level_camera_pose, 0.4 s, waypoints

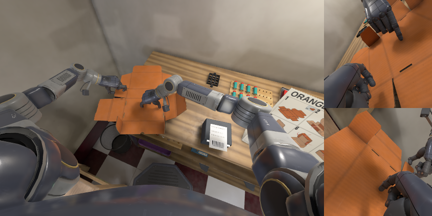R -66 616 378, -1 99 11, -100 -1 3, 60, tips 15 -6 124, 15 94 125, 6 44 73, -10 41 64, -21 40 58. L -260 612 478, 17 98 11, -98 18 -12, 31, tips 16 -14 108, 16 -78 107, 6 -43 74, -10 -40 66, -21 -39 60. Base. Head 6 59. Camera 631, 0 86 51, 100 0 0
R483654345499599511400499503060t500500500i500500500m500500500r500500500l500500500 L435653370517598511402518488031t500500500i500500500m500500500r500500500l500500500 B500500500 E500500

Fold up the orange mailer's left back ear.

R484658345500599510400500503044t500505501i501501500r500500499 L442644370517598511402518488028t501497498m500500501r500500501l500500499
